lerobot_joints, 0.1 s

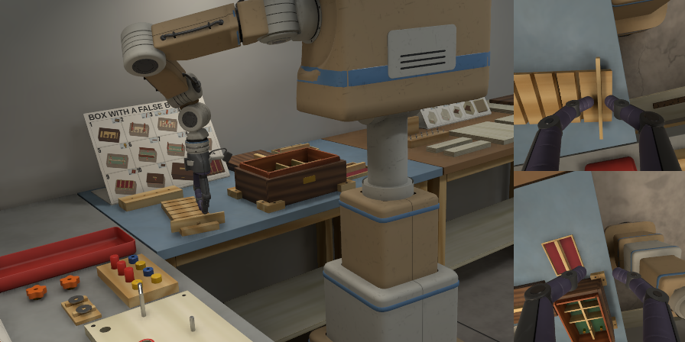R joints 116 34 -115 133 -69 9 15, 291 -236 1073, 0 0 -100, -99 16 0, 34, tips 0 -25 146, 0 25 147. L joints 76 67 -115 114 -56 -21 126, 250 402 883, 0 1 -100, -99 11 0, 14, tips 0 15 146, 0 -15 146. Torso joints 633. Base. Camera -1138 912 1381, 87 -42 -27, -45 -89 -7
{"right_j1.pos": 116.1, "right_j2.pos": 34.4, "right_j3.pos": -115.4, "right_j4.pos": 133.0, "right_j5.pos": -68.6, "right_j6.pos": 8.6, "right_j7.pos": 14.8, "right_grip.pos": 27, "right_thumb_x.pos": 0.0, "right_thumb_y.pos": -25.5, "right_thumb_z.pos": 145.9, "right_index_x.pos": 0.0, "right_index_y.pos": 25.2, "right_index_z.pos": 146.8, "left_j1.pos": 75.7, "left_j2.pos": 66.7, "left_j3.pos": -115.4, "left_j4.pos": 114.4, "left_j5.pos": -56.1, "left_j6.pos": -20.7, "left_j7.pos": 126.4, "left_grip.pos": 11, "left_thumb_x.pos": 0.0, "left_thumb_y.pos": 15.2, "left_thumb_z.pos": 146.0, "left_index_x.pos": 0.0, "left_index_y.pos": -15.1, "left_index_z.pos": 146.4, "t1.pos": 633.2, "forward.pos": 0.0, "left.pos": 0.0, "turn_left.pos": 0.0}

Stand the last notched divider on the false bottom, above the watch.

{"right_j1.pos": 116.1, "right_j2.pos": 34.4, "right_j3.pos": -115.4, "right_j4.pos": 133.0, "right_j5.pos": -68.6, "right_j6.pos": 8.6, "right_j7.pos": 14.8, "right_grip.pos": 27, "right_thumb_x.pos": 0.0, "right_thumb_y.pos": -26.3, "right_thumb_z.pos": 146.7, "right_index_x.pos": 0.0, "right_index_y.pos": 26.0, "right_index_z.pos": 147.0, "left_j1.pos": 72.9, "left_j2.pos": 65.6, "left_j3.pos": -115.7, "left_j4.pos": 111.6, "left_j5.pos": -52.6, "left_j6.pos": -21.1, "left_j7.pos": 124.1, "left_grip.pos": 11, "left_thumb_x.pos": 0.0, "left_thumb_y.pos": 14.6, "left_thumb_z.pos": 146.2, "left_index_x.pos": 0.0, "left_index_y.pos": -15.2, "left_index_z.pos": 146.4, "t1.pos": 633.1, "forward.pos": 0.0, "left.pos": 0.0, "turn_left.pos": 0.0}
